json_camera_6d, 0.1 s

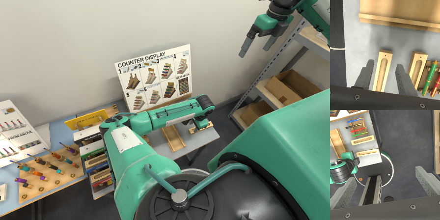R 337 -224 558, -5 55 83, 92 -30 25, 110. L 157 91 820, -5 54 84, -39 -78 48, 41. Base. Camera 1580, 5 -55 -83
{"right": {"position": [0.337, -0.224, 0.558], "rotation": [-0.389, -0.779, 0.493, 0.920, -0.299, 0.254], "gripper": 0.110}, "left": {"position": [0.157, 0.091, 0.820], "rotation": [-0.920, 0.301, -0.253, -0.389, -0.785, 0.483], "gripper": 0.041}, "base": [0.000, 0.000, 0.000]}

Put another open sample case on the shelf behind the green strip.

{"right": {"position": [0.337, -0.224, 0.558], "rotation": [-0.389, -0.779, 0.492, 0.920, -0.299, 0.253], "gripper": 0.110}, "left": {"position": [0.201, 0.084, 0.844], "rotation": [-0.923, 0.293, -0.249, -0.382, -0.782, 0.493], "gripper": 0.041}, "base": [0.000, 0.000, 0.000]}
